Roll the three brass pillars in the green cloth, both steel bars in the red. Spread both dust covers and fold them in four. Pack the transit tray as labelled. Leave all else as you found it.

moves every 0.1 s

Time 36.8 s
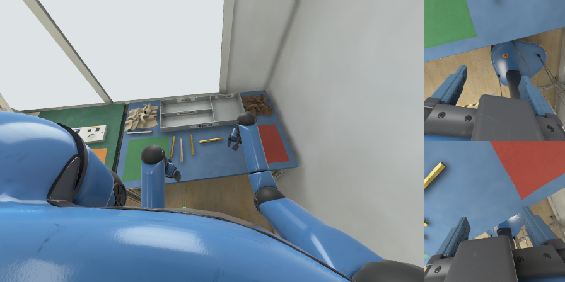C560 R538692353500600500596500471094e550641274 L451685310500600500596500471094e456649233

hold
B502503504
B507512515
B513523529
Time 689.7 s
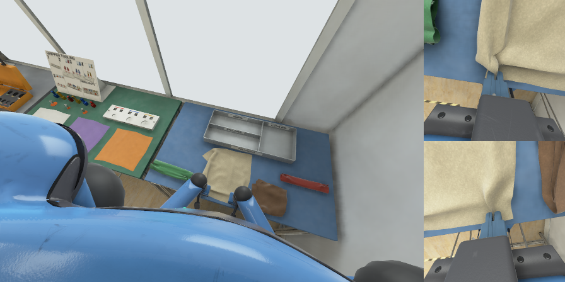C560 R535733287500600501596500471002e563652215 L488733301500600500596500470003e439650242

R500501500 L500500500
R500502500 L500501500
R500502500
hold
hold
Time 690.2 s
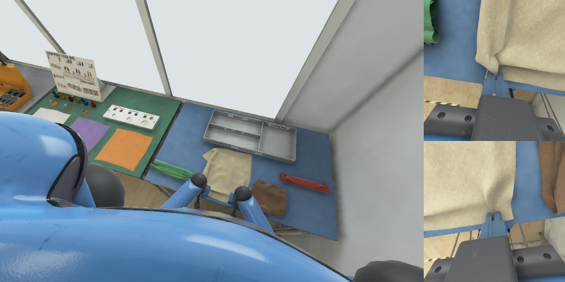C559 R535733287500600501596500471002e563652216 L488733301500600500596500470003e440650242

R502502499499500500511 L498500501500500500511
R504501498 L496500502
R506501498500500500519 L495500502500499500519
R506501498 L495500501
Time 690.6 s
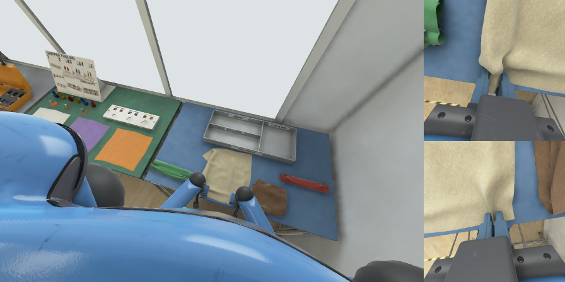C560 R536733287500600500596500471015e563652214 L486733302500600500596500471022e440650241

R505501498500500500522 L495500501500500500509
R505501498 L495500501
R505501498500500500508 L496500501500500500508
R504501498 L496500501
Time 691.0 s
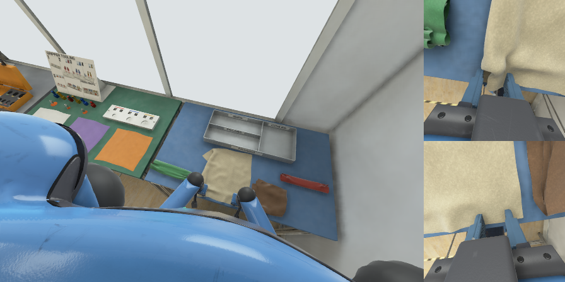C559 R538733286500600501596501471037e563652213 L484733302500600500596500471038e440650240

R504501498500500500509 L496500501500500500508
R505501498 L496500501
R505501498500500500508 L496499502500500500508
R505501498 L495499502
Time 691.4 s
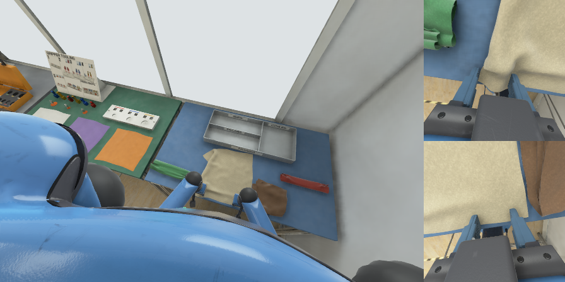C559 R540733285500600501596501471054e563652212 L482733303500600500596500471054e441650239

R505501499500500500506 L496500501500500501506
R504501499 L497500501
R503500499 L498499501
hold
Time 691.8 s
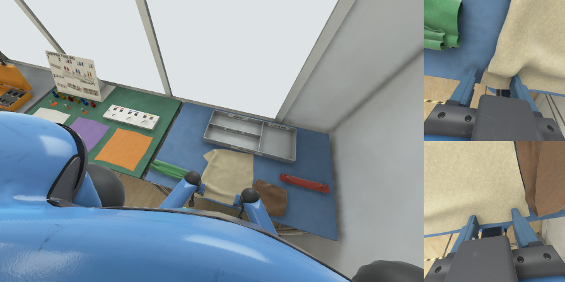C560 R542733285500600500596500471059e563652211 L481733303500600500596500471060e441650239

hold
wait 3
R500499500 L500499501
R500497500 L500497501
R500494501 L500494501
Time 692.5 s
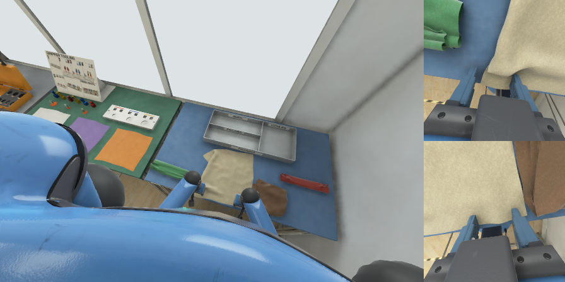C560 R542732285500600501596501471060e562652211 L481732304500600500596500471060e441650239

R500491502 L500491501
R501488502 L500488502
R500487502 L500487504
R499487503 L500487508
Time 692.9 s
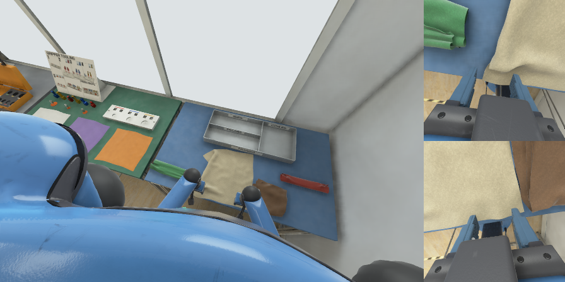C559 R542727286500600501596501471060e562651210 L481727305500600500596500471060e441650238

R498488504 L501486512500500500491
R496489505 L500487515
R495490506499500500500 L499488519500500500485
R495491506 L499488521
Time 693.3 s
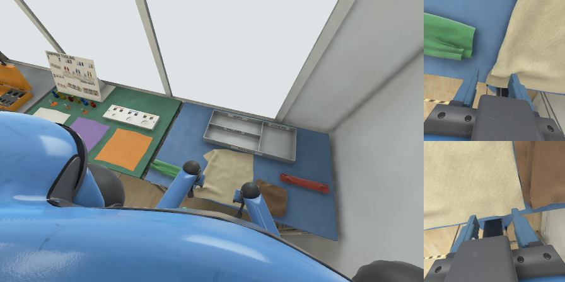C559 R540723288500600500596500471060e562652212 L481721312500600500596500471047e444651241

R495491506 L499488521500500500486
R495492505 L500489518
R496494504500500499500 L500492515
R497496503 L499494511
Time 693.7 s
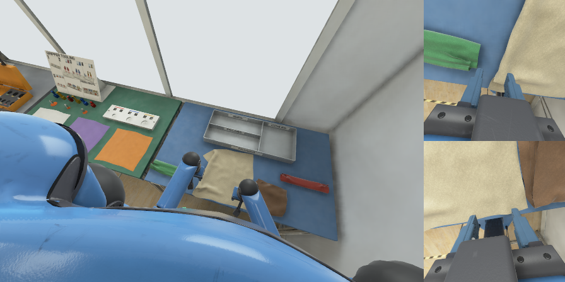C560 R538720290500600500596500471060e562652214 L480717320500600500596500471040e448652246

R498497502 L499496506
L500498503
hold
hold
hold
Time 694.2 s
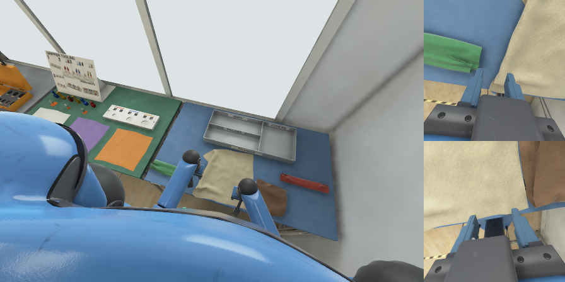C560 R538719291500600500596500471060e562652215 L480716321500600500596500471040e449652248

L501500503500499499500
L503501508500497499494
L505502515500494500500
L507502521500491500487
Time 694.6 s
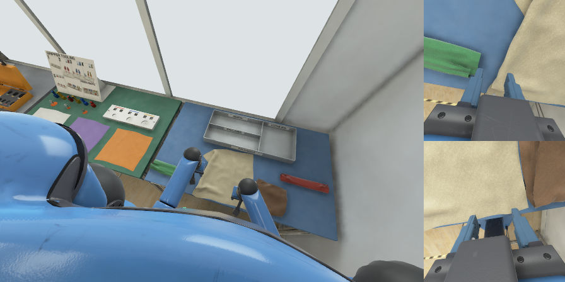C559 R538719291500600500596500471060e562652215 L482717326501600500597499478040e451653251

L509503527500489500500
L510503531500488500480
L511503532500487500500
L511503532500487500490
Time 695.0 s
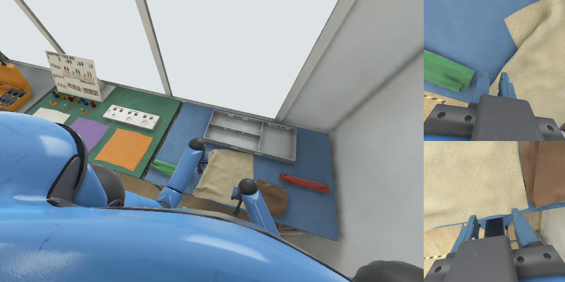C560 R538719291500600500596500471060e562652215 L486719339500600500600500496013e456653264

L511504532500487500500
L510504530500487500500
L509505526501487500500
L509507523501487500500
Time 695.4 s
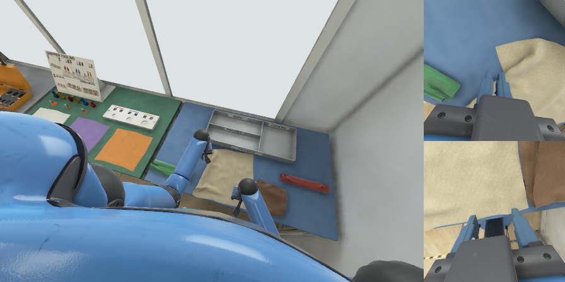C560 R538719291500600500596500471060e562652215 L491721352500600500599500516009e461652277

L508509519500487500500
L507509515500487500500
L506509512500489500500
L505508510501491500500
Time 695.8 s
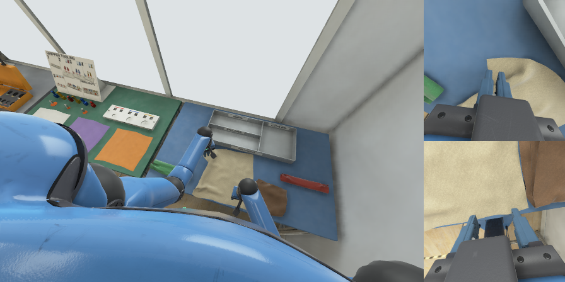C560 R538719291500600500596500471060e562652215 L494726358500600500594500534009e464649286

L504505507501493499500
L503503504500496499500
L501501502500498500500
hold
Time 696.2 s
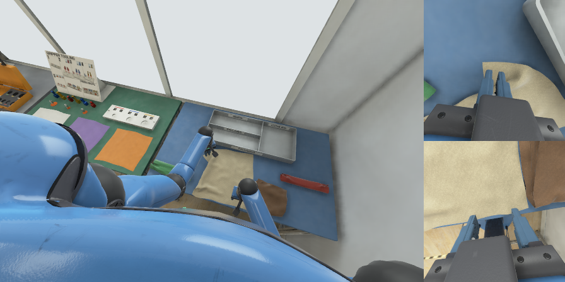C560 R538719291500600500596500471060e562652215 L495727360500600500592500540009e465648288

hold
hold
L500502499
L500504499
L499506499
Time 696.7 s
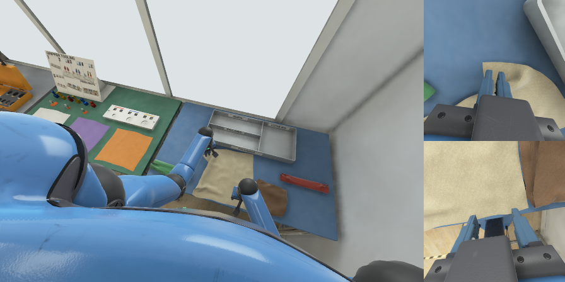C560 R538719291500600500596500471060e562652215 L495728360500600500592500539009e465648288

L499508500
L499509499
L500509499
L500507499
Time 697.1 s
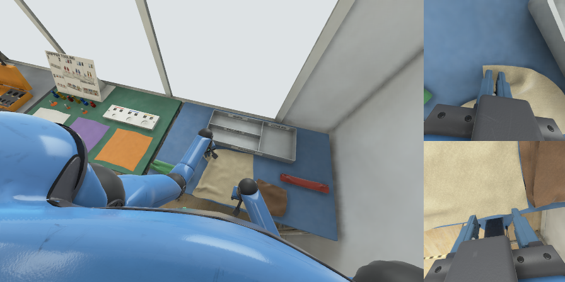C560 R538719291500600500596500471060e562652215 L494732360500600500592500539009e466648289

L500504499
hold
L500501500
hold
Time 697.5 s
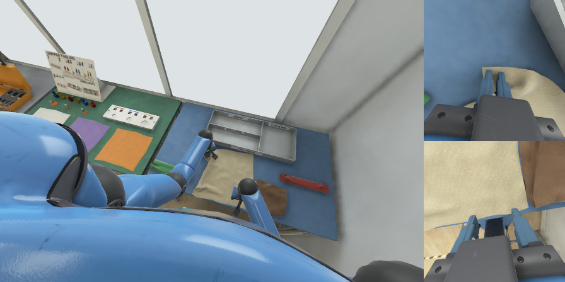C560 R538719291500600500596500471060e562652215 L494733360500600500592500539009e466648289

hold
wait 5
L500501500
hold
hold
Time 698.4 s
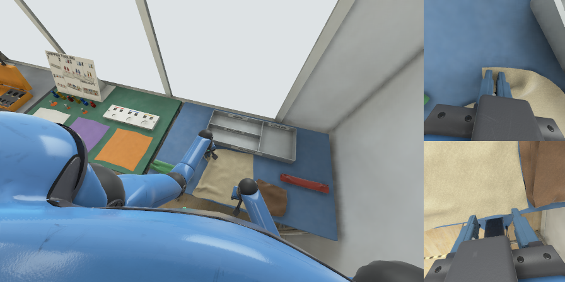C560 R538719291500600500596500471060e562652215 L494733360500600500592500539009e466648289

hold
L499500501500502500500
L498500503500504500500
L498500506500508500500
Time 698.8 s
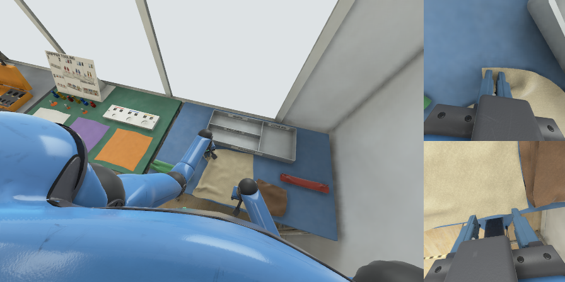C559 R538719291500600500596500471060e562652215 L494733361500600500594500535009e466648290

L497500508500511500500
L496500510500512500500
L496501511500513500500
L497501511500514500500
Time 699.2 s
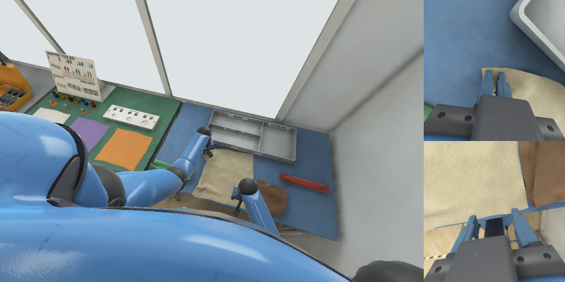C559 R538719291500600500596500471060e562652215 L492733365501600500599499516009e467646294

L497501511500514500500
L498501510500514500500
L499500511501514500500
L500501511501515500500
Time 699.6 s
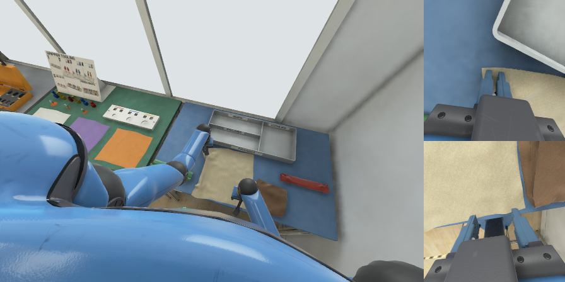C559 R538719291500600500596500471060e562652215 L492733370501600500600499494009e467644299

L501501512500515500500
L501500511500515500500
L501500511500516500500
L502501511500515500500
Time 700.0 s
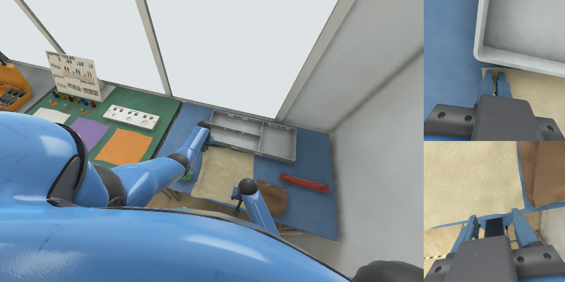C559 R538719291500600500596500471060e562652215 L492733375501600500596499471009e469640306

L502501510500513500500
L501500507501510500500
L500500505501507500500
hold
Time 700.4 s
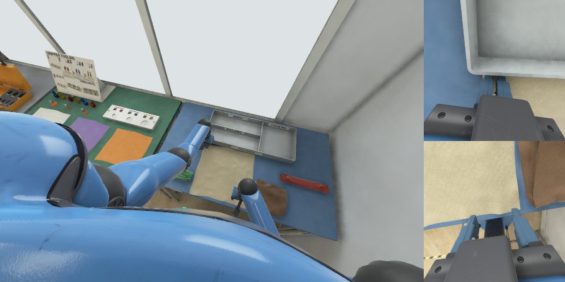C560 R538719291500600500596500471060e562652215 L493733377501600500591499458009e470637310

L500500501500501500500
hold
hold
L500499500
L500497500
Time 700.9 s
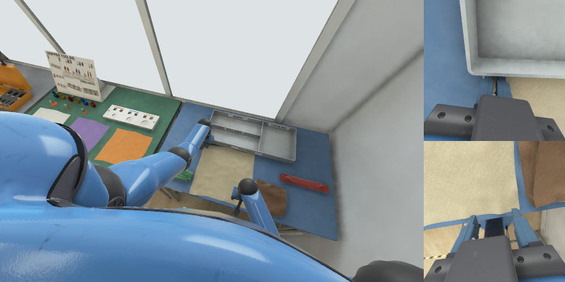C559 R538719291500600500596500471060e562652215 L493733377501600500591499458009e470637310

L501493499
L501490498
L502487497
R498499500 L504486497500500500505
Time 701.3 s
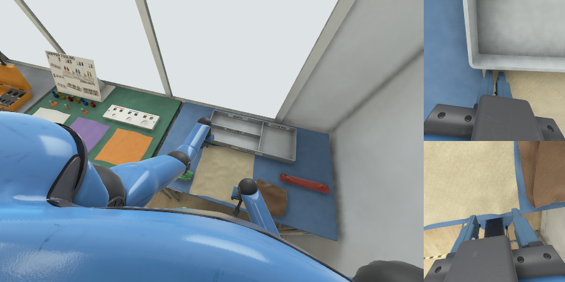C560 R538719291500600500596500471060e562652215 L493729377501600500591499458009e470639307

R494499501 L509487496500499500500
R490499503500500500496 L515488496500498500513
R486498504 L521490494499497501500
R483498505 L526492493499497501517
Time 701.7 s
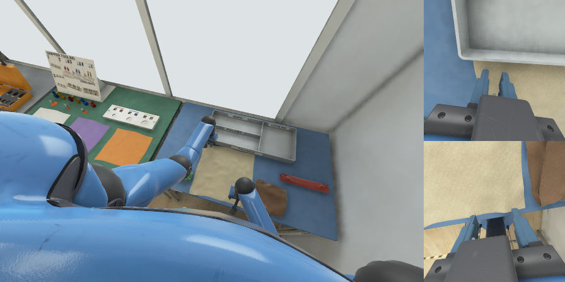C559 R534719292501600500596499471060e562653218 L499724375500600500592500460022e471640304

R480497507 L530492492500497500500
R479497507 L531492491500497500508
R479497506 L531492492500497500500
R479497506 L530492492500497500508
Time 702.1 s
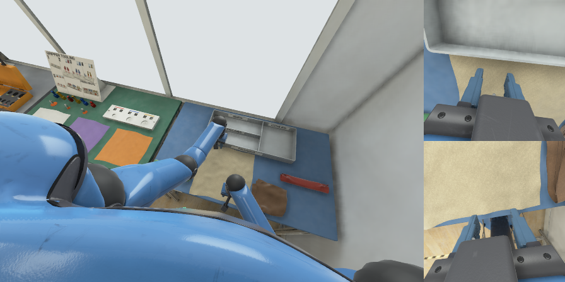C560 R525717295501600500596499471056e560653223 L513721371500600500594501465039e477639303

R478497507 L530492492500496499500
R479498506 L530493492500496499508
R482498505 L527493492499497500500
R485498505 L523494494499498500500
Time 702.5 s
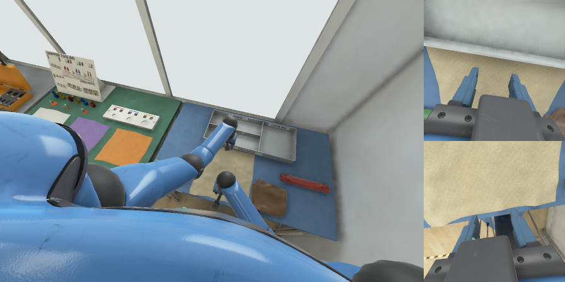C560 R516717297501600500596499471056e557653229 L526717368500600500595500470056e483637304

R489498503 L516496496500499500500
R493499502 L510497497500499500500
hold
R499499500 L501499500
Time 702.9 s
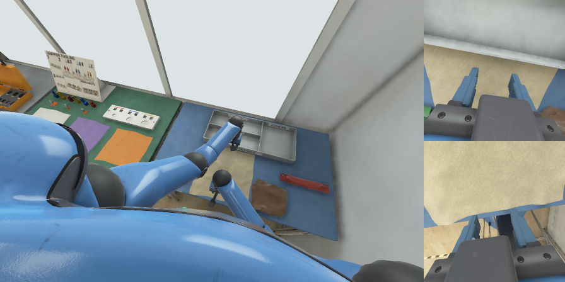C560 R512716298501600500596499471056e555653232 L531716367499600500596500471056e486636304

hold
L500500500
R500501500
R500505500e500505500 L500505499e499506499
